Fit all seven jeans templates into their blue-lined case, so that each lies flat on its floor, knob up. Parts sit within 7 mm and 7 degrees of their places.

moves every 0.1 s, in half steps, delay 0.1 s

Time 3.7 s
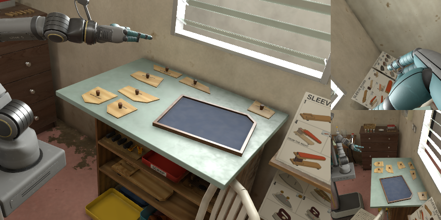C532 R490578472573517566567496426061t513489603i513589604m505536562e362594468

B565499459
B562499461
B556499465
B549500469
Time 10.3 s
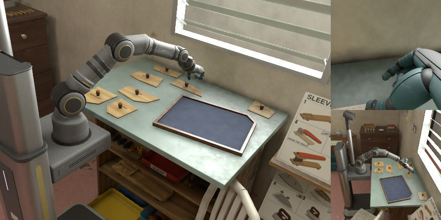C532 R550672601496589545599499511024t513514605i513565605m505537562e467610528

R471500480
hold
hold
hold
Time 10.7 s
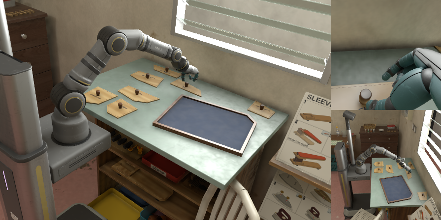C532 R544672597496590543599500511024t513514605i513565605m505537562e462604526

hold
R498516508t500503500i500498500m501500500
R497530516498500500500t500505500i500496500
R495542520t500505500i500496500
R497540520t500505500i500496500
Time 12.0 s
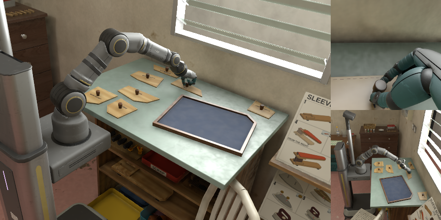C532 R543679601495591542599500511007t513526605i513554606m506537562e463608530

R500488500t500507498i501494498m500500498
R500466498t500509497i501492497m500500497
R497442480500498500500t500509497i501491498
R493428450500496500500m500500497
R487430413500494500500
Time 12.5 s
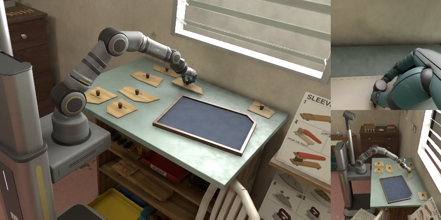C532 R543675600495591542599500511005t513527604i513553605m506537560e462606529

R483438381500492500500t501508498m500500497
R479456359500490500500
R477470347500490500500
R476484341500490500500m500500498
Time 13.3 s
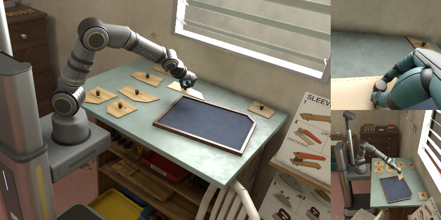C532 R537663558492591541598499520005t513527605i513553606m506537555e450591500

R476502339500488502500
R477508345500490500500
R477516357500490500500
R480526377500492500500
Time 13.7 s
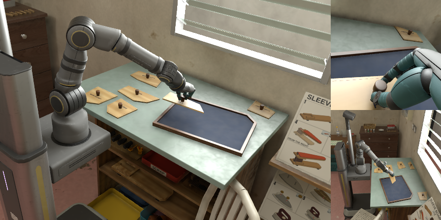C532 R532663532489591541597500526005t513527605i513553606m506537553e443589495

R484536403500492500500
R490542430
R495542458
R499536480
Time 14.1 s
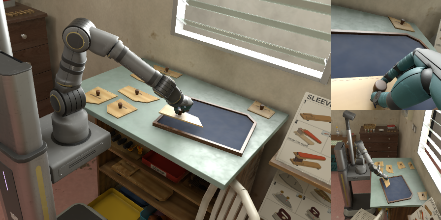C532 R530668514488591540595499530005t513527605i513553606m506537553e443590491

R500522494
hold
hold
hold
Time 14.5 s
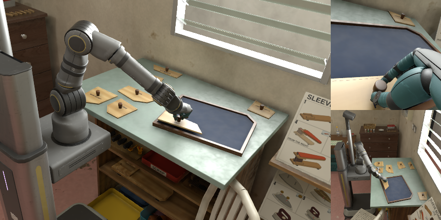C532 R529673512488591540595499530005t513527605i513553606m506537553e445590489

hold
hold
hold
R502498502
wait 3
R502506500502502500500
R504512498504504498500e505504484
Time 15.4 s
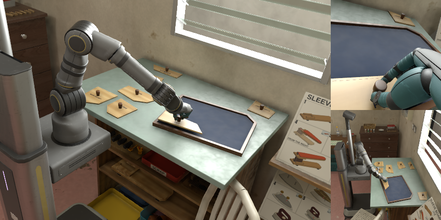C532 R529673512488591540595499530005t513527605i513553606m506537553e445590489

R504516498
R502518500
R500516502
R498514500
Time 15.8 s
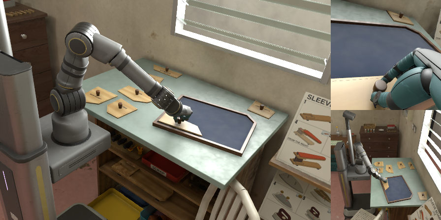C532 R530675511489590542596498529005t513527605i513553606m506537553e446591486

R494508498
R492504498
R494502498
R496502500
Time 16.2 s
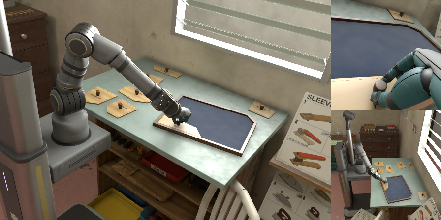C532 R529677511489590542596498529005t513527605i513553606m506537553e446591486

hold
R500502500
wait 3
R500500502502500500500t501504499i501496499
Rt499500500i500499500
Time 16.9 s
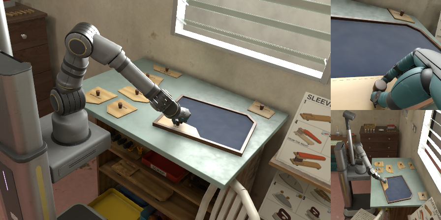C532 R529677511489590542596498529005t513527605i513553606m506537553e446591486

R500500500504500502500t500499500i500501500
R500498500504500502500t500498500i500502500
R502488500t500498500i500502500
R500472504t500497500i500503500
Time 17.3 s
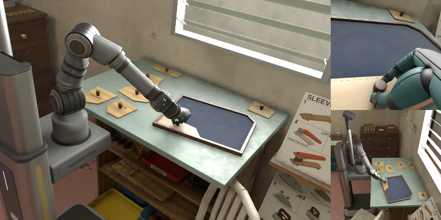C532 R528677511489589544596498529008t513525605i513555606m506537553e446591485

R499450522t500492500i500507500m500500503
R497436548500502500500t500490500i500509500m500500505
R495434586502504502500m499500507
R491442623502506502500
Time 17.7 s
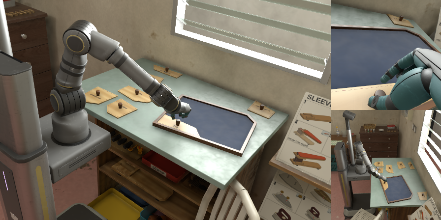C532 R528671514489589544596498528018t513518605i513561606m506537556e443590489

R491458645m500500504
R488472657500506500500
R488486661502506500500
R488492663502508500500m500500501
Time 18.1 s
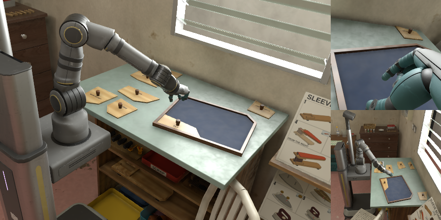C532 R527663535490589545597499525024t513514605i513565606m505537562e438588498

R488496661
R489496655502506500500
R491498645502506500500
R492498633502506500500
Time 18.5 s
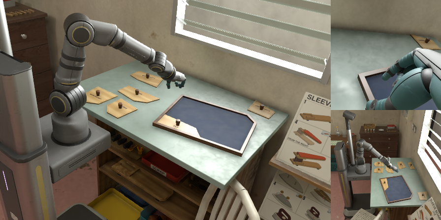C532 R525662561491589545598499522024t513514605i513565606m505537562e441588500

R492498627502506500500
R490498627502506500500
R488498637502506500500
R489500647502508500500
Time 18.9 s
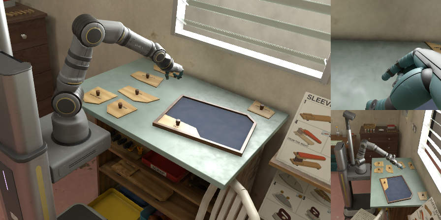C532 R523662582492588546598499519024t513514605i513565606m505537562e447590507

R488500657502508500500
R488500661502508500500
R486504663502508500500
R486510659
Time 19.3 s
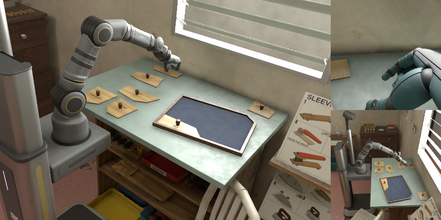C532 R522662606493588547599500515024t513514605i513565606m505537562e451596523

R487524647502506500500
R490536625502506500500
R492546591
R495546556
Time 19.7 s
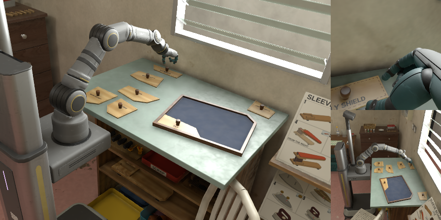C532 R520665631494588548599500512024t513514605i513565606m505537562e453608540

R498534528
hold
hold
hold
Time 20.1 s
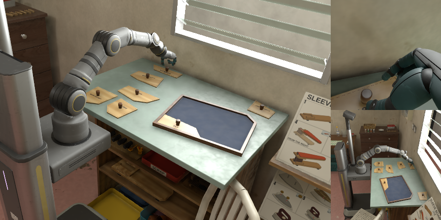C532 R519671638495587548599500511024t513514605i513565606m505537562e454615546

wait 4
R502500498
hold
hold
R500516506t500505500i500493500
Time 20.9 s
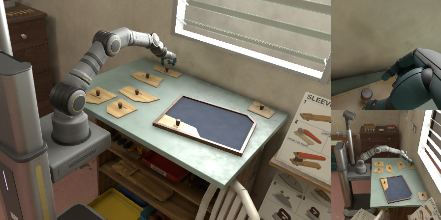C532 R519671638495587548599500511024t513514605i513565606m505537562e454615546

R501532514e509524511
R499544520t500506500i500492500e511532517
R499542520t500505500i500492500
R499528514t500505500i500492500
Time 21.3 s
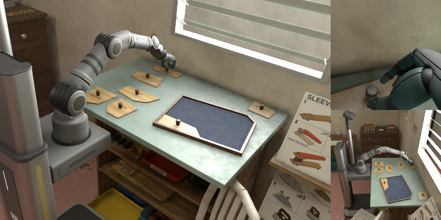C532 R519676640495587548599500511015t513519605i513557606m505537562e455618547

R498516508t500505500i501492500
R500504502t500505500i501492500
Rt500501499i501494499
Rt500505498i501493497m500500499
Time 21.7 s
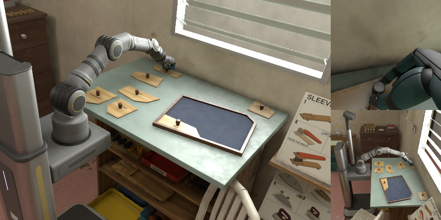C532 R519679642495587548599500511008t513523605i513550607m505537562e456620549

Rt501510497i502490495m500500497
Ri501492497
Rm500500497
R502486498t501509498m500500497
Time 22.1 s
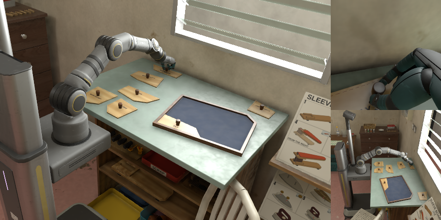C532 R519679642495587548599500511007t513523604i513549606m506537560e456620549

R502466496i502490497
R507444480
R515430453m500500497
R527428418500498500500
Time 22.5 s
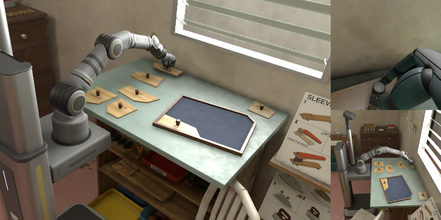C532 R519673640495587549599500511007t513523604i514549606m506537557e456619548

R535438388500496500500
R542454365i501491497m500500498
R545470353498496502500
R545482349498496502500
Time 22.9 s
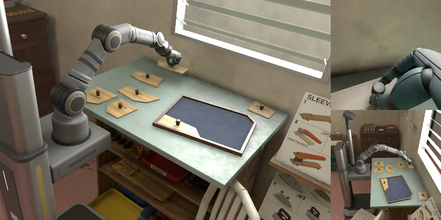C532 R525664623494587549599500512007t513523604i514549606m506537554e456606536

R545490347498494502500
R547496347500494500500
R547498347500494500500
R547500347
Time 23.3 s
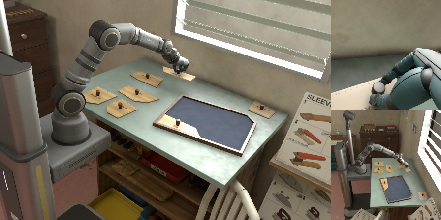C532 R533663598493587548599500515007t513523604i514549606m506537554e457598520

R547500347500496500500
R547500347498494500500
R549498347
R549498347500494500500e512510401
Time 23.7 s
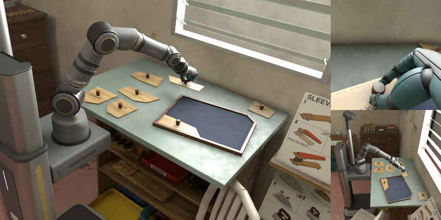C532 R540663573492587548598500518007t513523604i514549606m506537554e458595504

R549498347e512516403
R549498345500494502500
R549498345
R549500345500496500500
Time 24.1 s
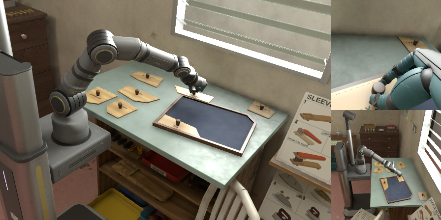C532 R548663548490587547598500520007t513523604i514549606m506537554e460597489

R549500347500496500500
R549500347500496500500
R547502347500494500500
R545508353
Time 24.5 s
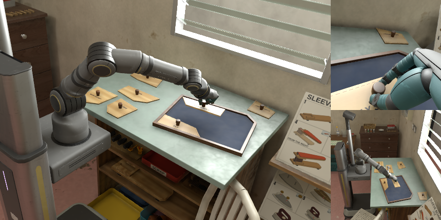C532 R556663523489587547597500523007t513523604i514549606m506537554e462602477

R542518363500496500500
R535528384
R526538408500498500500
R518544437498498500500
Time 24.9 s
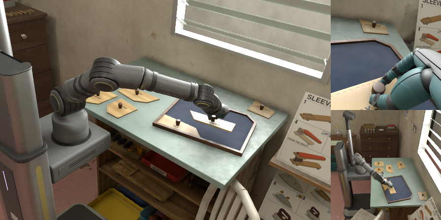C532 R562665501488587547597500525007t513523604i514549606m506537554e466611468

R512542463
R507534484
Rt502509498m500501499
hold
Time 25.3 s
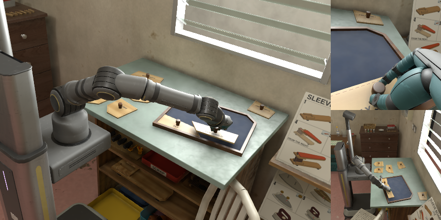C532 R564672495487588547597500526007t513523604i514549606m506537553e469616465

R500502502
hold
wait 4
R498498504
hold
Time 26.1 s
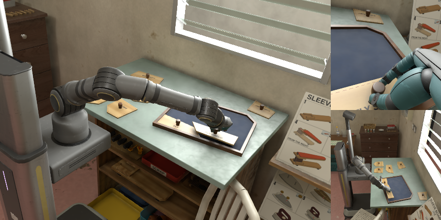C532 R564673495487588546597500526008t514523604i514549606m506538553e469617465

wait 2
R500500502
hold
R502500502
R512500497500498500500
R523500491500494500500
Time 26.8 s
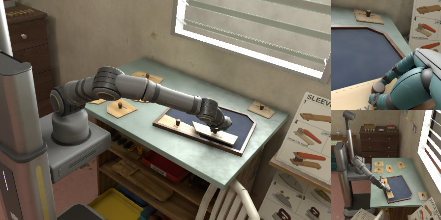C532 R564673495487588546597500526008t514523604i514549606m506538553e469616465

R529500488
R527502488500494500500
hold
R510500497
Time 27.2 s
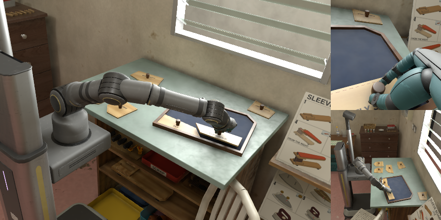C532 R568673493486588546596500529008t514523604i514549606m506538553e473621466

hold
hold
hold
hold
R498504502500502498500
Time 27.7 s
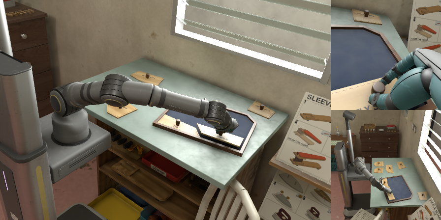C532 R569673493485588546596500530008t514523604i514549606m506538553e474622466

R498508502500502496500
R498514502
R500516500
R500516498
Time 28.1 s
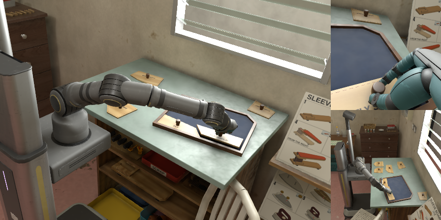C532 R569675493487588546596499529008t514523604i514549606m506538553e473622466

R500512496
R500508492
R501504490
R501504490
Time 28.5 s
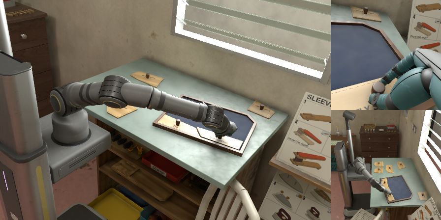C532 R569677492487588546596499529008t514523604i514549606m506538553e474623465

hold
hold
hold
R500500502502500500500t500507499i501493498
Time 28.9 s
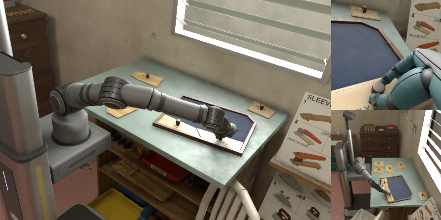C532 R569677491487588546596499529008t514523604i514549606m506538553e474624465

Rt500502499i500498499
R500500500504500502500t500499500i500501500
R500498500504500502500t500499500i500501500
R500488500t500498500i500502500
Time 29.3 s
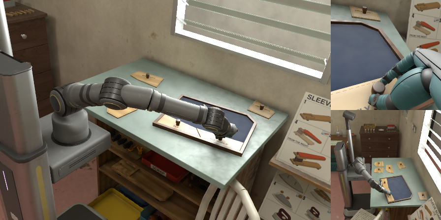C532 R569677491487587548596499529010t514522605i513550606m506538553e474624465

R498472504t500497500i500502500
R487450515500494500500t500495500i499507500m500500501
R472434532498486500500t500490500i500513499m500500502
R447432557498472500500t500492500i500512499m500499506e472460502
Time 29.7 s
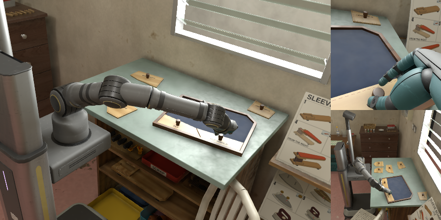C532 R568672492486586548595499530016t513518605i513555606m506538553e473623465

R423440583498460500500t500496500m500500505
R406456598498452498500t499501500m500500505
R396472609498448498500m500500504
R395484613496446498500m500499504
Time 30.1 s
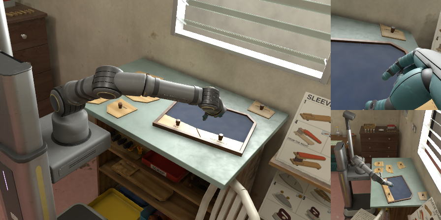C532 R556663504477587543587498550026t513513605i513565605m506537559e468616465

R393494615496446500500
R393498615498446500500i499499500
R391498617498444500500
R391498615498444498500
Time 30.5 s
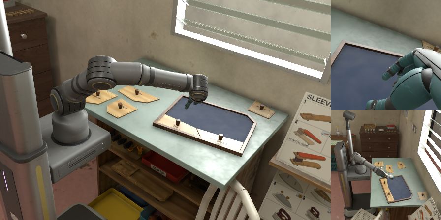C532 R538662522466588533569499573024t513514605i513565605m506536562e463609467

R391500615498444498500e497484520
R391500615498446498500e501488522
R391500615498446498500
R391500615498446498500
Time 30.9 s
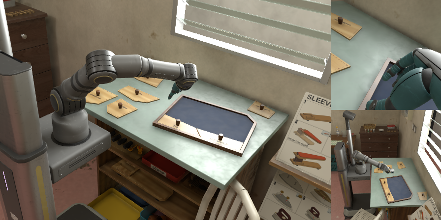C532 R520662541460589520543500590024t513514605i512564605m506536562e462606471

R391500615500446498500
R391504613500446498500
R393510611500448498500
R402522600500452498500
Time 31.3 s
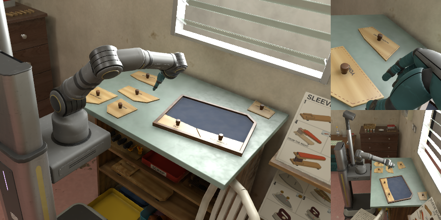C532 R502662559457590506514500599024t513514605i512564605m506536562e465605477

R417536587500460498500
R442544562500472498500
R462546538502482498500
R481534519
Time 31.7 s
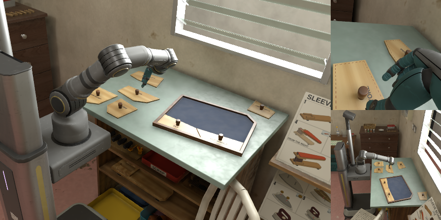C532 R489668572458591496492500600024t513514605i512564605m506536562e470606485

hold
hold
hold
hold
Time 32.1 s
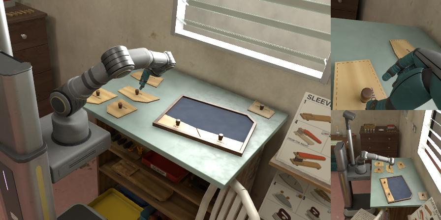C532 R488671573458591496489500599024t513514605i512564605m506536562e472608486

hold
hold
hold
R502500498
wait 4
R492514500498500502500t500505500i500495500
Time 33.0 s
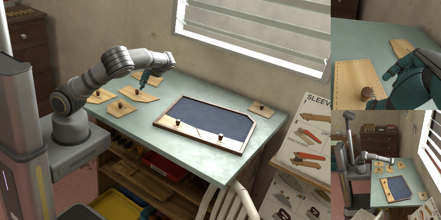C532 R488671573458591496489500599024t513514605i512564605m506536562e472608486

R484530501
R480540501t500505500i500495500
R480540499t500505500i500495500
R486528499t500505500
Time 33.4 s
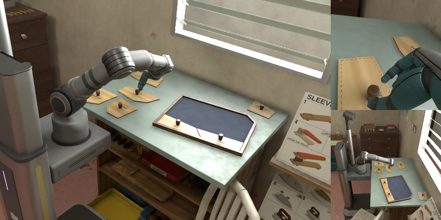C532 R485676573457590495489500599016t513519605i512559605m506536562e473608486

Rt500505500i500495500
Rt500505500i500495500
Rt500505500i501495500
Rt500505500i501495500
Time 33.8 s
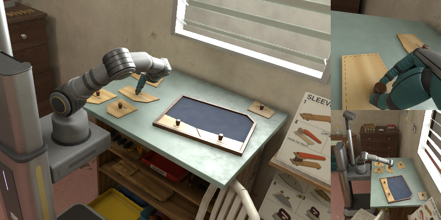C532 R484679573457590495489500599008t513525605i513554605m506536562e473609486

Rt500502499i500498499
Rt500506498i500495498m500500499
Rt501509497i501492497m500500497
R502488500
R502464500500502500500m500500497
R515440491500514500500m500500497
